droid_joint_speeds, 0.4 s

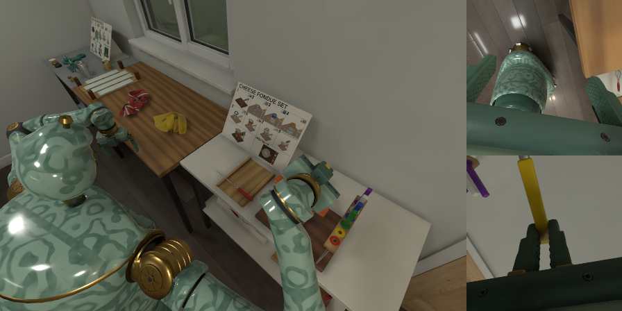R joints 148 100 -84 127 102 -101 -91, 439 -505 405, 88 -27 -39, 41 85 33, 12. L joints 110 70 -86 126 -122 118 -122, 417 297 138, -1 -1 -100, 65 -76 0, 110. Torso joints 218. Base. Camera 59 -458 824, 59 31 -75, 43 -90 -4

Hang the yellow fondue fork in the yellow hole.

[-0.02, 0.60, -0.10, -0.12, -0.75, 1.35, -1.80, 1.00, -0.01, 0.00, 0.00, 0.00, 0.00, -0.01, 0.00, 0.00, 0.002, 0.000, 0.000, 0.000]
